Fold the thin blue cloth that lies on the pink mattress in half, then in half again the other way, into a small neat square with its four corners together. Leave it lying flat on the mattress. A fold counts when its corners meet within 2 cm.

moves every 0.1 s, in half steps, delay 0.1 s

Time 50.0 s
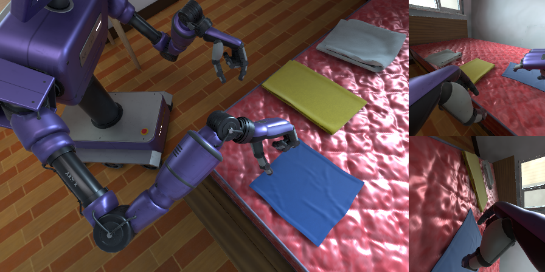C560 R549719343543579457571500570088t527504718i526660719m511576630r483570616l463568604e405682275 L507707445505581441400500491033t526460718i527377719m511424630r483430615l463432604e414737546

R500498500e512530519 L499500498e499516481
Re509514516 L499492498501500497500e496502491
R498498501 Le495500498
hold
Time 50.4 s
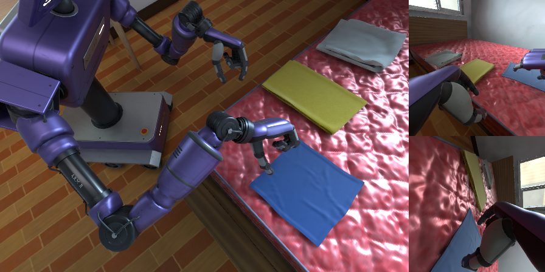C560 R550718343544579456571499570088t527504718i526660719m511576630r483570616l463568604e406688276 L507707445506581441400501491033t527460718i527377719m511424630r483430615l463432604e415741542

hold
R500520500
R501544502 L498498501
R500564500
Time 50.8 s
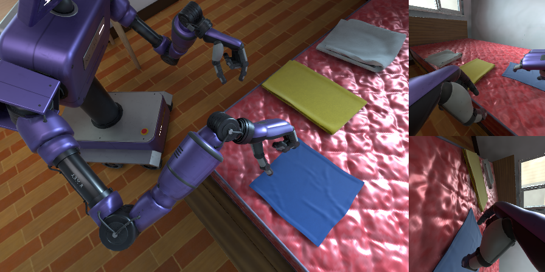C560 R550721343543579456572500570088t527504718i526660719m511576630r483570616l463568604e406688276 L507708445506581441400501491033t527460718i527377719m511424630r483430615l463432604e414741542

R498560501499498498500
R498538501
R498522501
R498510501
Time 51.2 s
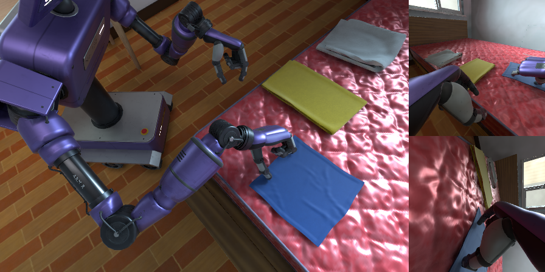C560 R550733343543579456571500570088t527504718i526660719m511576630r483570616l463568604e403693277 L507708445506581442400501491033t526460718i527377719m511424630r483430615l463432604e414741542

hold
hold
hold
hold
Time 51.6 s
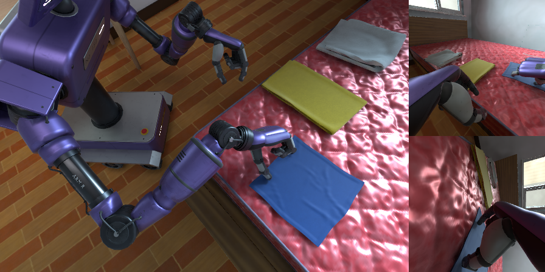C560 R550733343543579456571500570088t526504718i526660719m511576630r483570616l463568604e403694277 L507708445506581441400501491033t526460718i527377719m511424630r483430615l463432604e414741542

R498504501
R491504510500500500500
R483504522500502500500
R472504536
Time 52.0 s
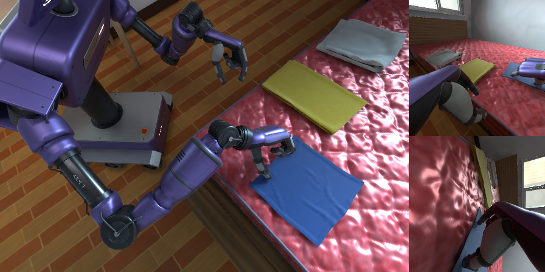C560 R549733345543578456572500570088t525503718i526660719m511576630r483570616l463568604e403694278 L507708445506581442400501491033t526460718i527377719m511424630r483430615l463432604e414741542

R465504547499504503500i501501500
R463504550499506503500t503501499
R463504552t504501499
R463504552498504501500t504500500
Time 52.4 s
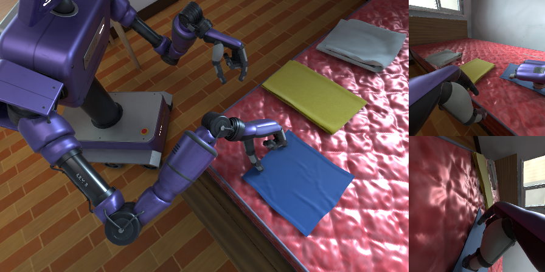C560 R542733354542578455574499567088t524504717i526660719m511576630r483570616l463568604e403698281 L507708445506581442400500491033t526460718i527377719m511424630r483430615l463432604e414741542

R463504550499506503500
R462504553t505500501
R462506553499504503500
R463506552499506503500i502500501
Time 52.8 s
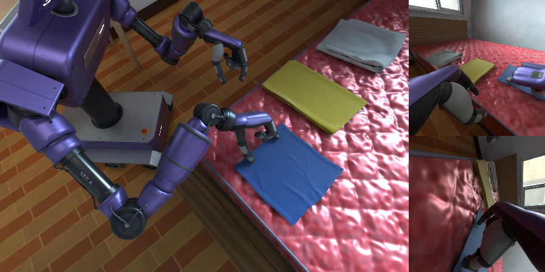C560 R535733364541578453576499565089t524504717i526661719m511576630r483570616l463568604e405702286 L507708445506581442400500491033t526460718i527377719m511424630r483430615l463432604e414741542

R462506553t506500501
R462506553502504504500i502499500
R462504553502506504500t505501500i502501500
R465506547t503506500i501498500m500500498r500500498l500500498
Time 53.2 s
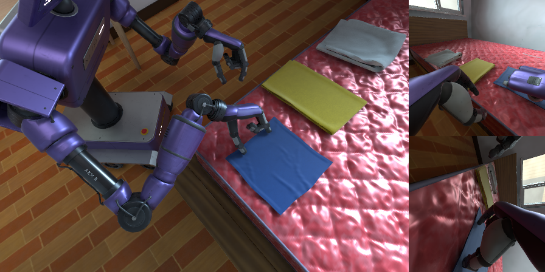C560 R527733374539578452578499562089t524503718i526660720m511576630r483570616l463568604e407706292 L507708445506581442400500491033t526460718i527377719m511424630r483430615l463432604e414741542

R469506541499504503500t502510501i500493501m500499494r500500495l501500495
R475504532t503510501i501491501r500500495l501501495
R480504526t503505500i501495500m500500494r500500495l501501496
R487504516t503501500i501499500m500500494r500500495l501501496
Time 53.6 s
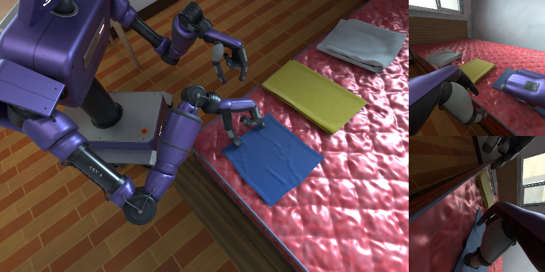C560 R522733382538578450580499560077t523512718i525655720m511576624r483570611l463569599e410710298 L507708445506581442400500491033t526460718i527377719m511424630r483430615l463432604e414741542

Rt503500500i501499500m500500495r500501495l500501496
Rt503501500m500501496l500501497
Rt503500500i501500500m500501500r499502499l500501500
Rm500500502r499501501l501500502
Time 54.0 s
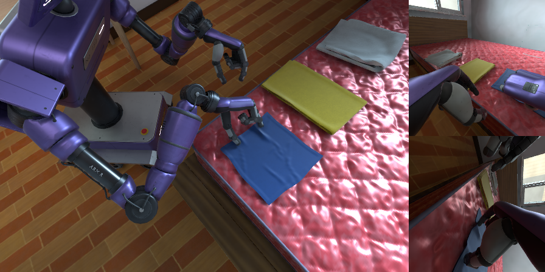C560 R521733383538578450580500560076t524513718i525654720m511577618r483571606l463571595e410710299 L507708445506581441400501491033t526460718i527377719m511424630r483430615l463432604e414741542

R497504503501500502500t502495500i501504500m500500505r499500503l501499503
Rt502487500i501511500m500500508r500500503l501497505
Rt502482500i501515500m500500509r500501506l501498507
Rt503484500i502514500r500500504l501498504
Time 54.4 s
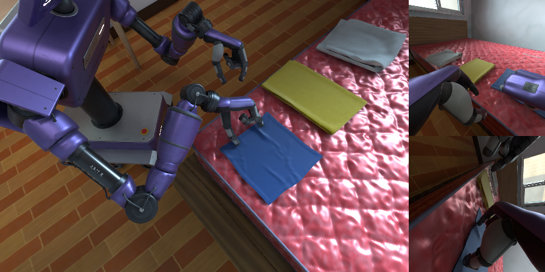C560 R521733383538578450580500560087t524505718i525660720m511576625r483571609l463568600e410710300 L507708445506581441400501491033t526460718i527377719m511424630r483430615l463432604e414741542

Rt504488499i502510499m500500503r500500504l500500503
Rt504492499i502507499r500499503
Rt503497500i501505499
Rt502504501i501498501m500500498r500500499l501501499
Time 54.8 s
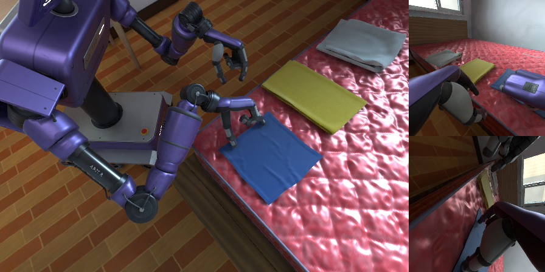C560 R521733383538578451580500560104t525493718i526670720m511576630r483571615l462568604e410710300 L507708445506581441400501491033t526460718i527377719m511424630r483430615l463432604e414741542

Rt502508501i501493501m500499494r500500495l501501495
Rt502512502i501489502r500500495
Rt502512502i501489502m500500494r500500495l501501496
Rt502508501i501493501m500500494r500501495l501501496
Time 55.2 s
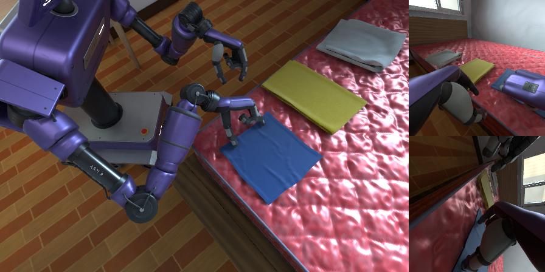C560 R521733383538578451580500560095t524499719i525665721m511575624r483571610l463569599e411710300 L507708445506581441400501491033t526460718i527377719m511424630r483430615l463432604e414741542

R497506499t502503500i501497500m501500495r500501495l501501496
Rt502500500i501500500m501500495r500501495l501501496
Rt502499500i501500500m500500495r499501495l500501496
R497500499t502498500i501501500m500501496l500501497
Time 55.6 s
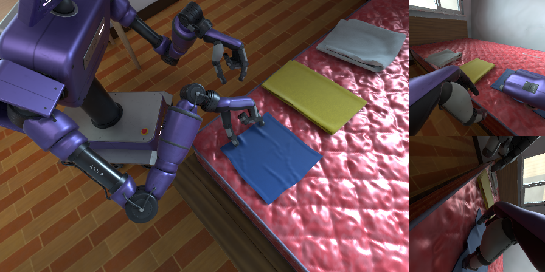C560 R521733383538578451580500560091t524502719i525664721m512576617r483571604l463571594e411710300 L507708445506581441400501491033t526460718i527377719m511424630r483430615l463432604e414741542

R497486499t502497499i501502499m500502499r499502499l500500499
R500470494t502503500i501496500m500501503r500501502l501499502 L495498487500498500500e507496506
R501452482t501516501i501484502 L487496460500492500500e521486513
R505446461t501529500i501472501m500500499r500501500l501500500 L478498431500488500500e538472514
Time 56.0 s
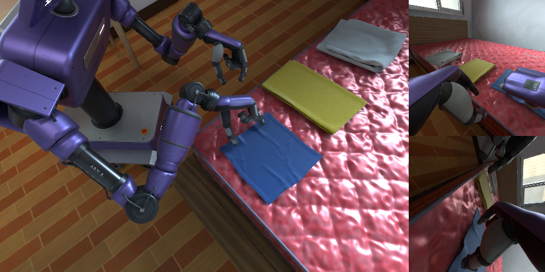C560 R521729382538578450580500560090t526503719i526661720m511577616r483573603l462571594e411709299 L507708443507581441401500489033t526460718i527377719m511424630r483430615l463432604e415741543

R510450437t500495499i500506499m499499512r500498511l501498510 L473502416502484499500e553462508
R507472449t499492498i499508497m499499514r500498512 L482504441e538472503
R502490480t499499499i499501498 L493500477e514490503
R499500507t500508499i500493499l500500502 L501496508498502501500e492506506
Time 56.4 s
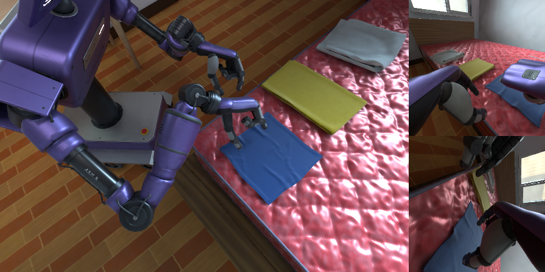C560 R523721372537579451579500561080t526509718i526655720m510576629r483571614l463568603e410703292 L503709429514581444402502479033t527460718i527377719m511424630r483430615l463432604e424734543

Rt500512500i500488500
Rt500511500i500488500
R498496501499500498500t500510500i500488500
Rt500509500i500488500
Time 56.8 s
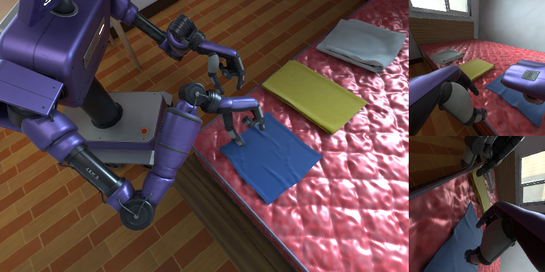C560 R523721373537579451580500560057t526525718i526639719m510576630r483571615l462568604e411704293 L503708430513581443402501480033t527460718i527377719m511424630r483430615l463432604e423735543

Rt500509500i500488500 L497498499
Rt500509500i500489500
Rt500509500i500495500
Rt500503500i500497500
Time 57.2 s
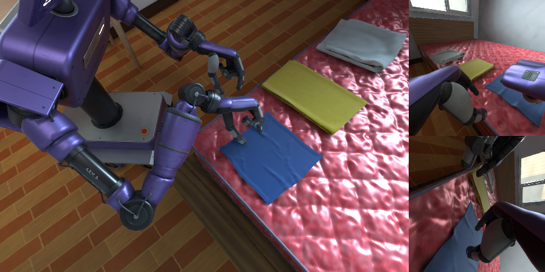C560 R523721373538578451580500560039t526536718i527626720m510576630r483571615l462568604e411704293 L503708430513581443402501480033t527460718i527377719m511424630r483430615l463432604e423735543

Rt500501500i500497500
R499498498t501511498i501486498m500500496r500500497l501500497 L497498499
R502494480t500502500i499499500m500501500r499500500l501500500 L493500477500496500500e516488502
R505488455m500500501r500500501 L485500450500490500500e539470499
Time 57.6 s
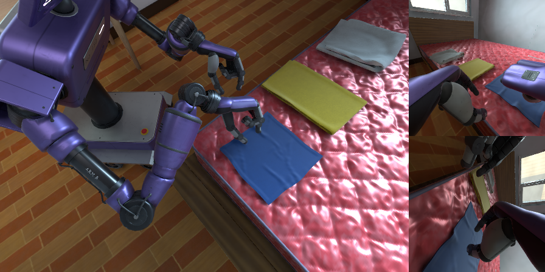C560 R523721373538578450580500560026t527544717i528618719m511576627r483571614l463568603e411704293 L503708430513581443402501479033t527460718i527377719m511424630r483430615l463432604e423735543

R510482431r500500502 L481502428502486499500e557452487
R511480417m500500501 L480502415502486499500e559450464
R511484413 L479506409501486502500e534468431
R513486412 L479508409502486504500e507486408
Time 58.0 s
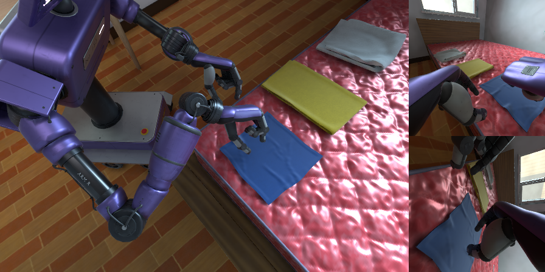C560 R525718357538578450579500561033t526541718i526624720m511576630r483571616l463568604e405699284 L500709413521581445405502468033t527460718i527377719m511424630r483430615l463432604e434726539

R513486412 L480506406501486502500e506482411
R513490412500500500500 L482506406500486500500e531456429
R512494410 L485510407498486501500e550434442
R513496412 L485510408499486503500e554422443
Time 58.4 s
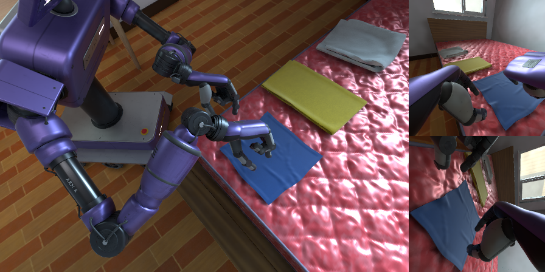C560 R528716338538579451579501561033t526541718i526624720m511576630r483571616l463568604e396693272 L496712392528581448411502455033t527460718i527377719m511424630r483430615l463432604e439719518

R513494412 L485510408499488503500e546416435
R511498413 L489510411502488504500e538414430
R510500420 L492510419502490504500e529418434
R508504432 L494508429500492504500e519428442
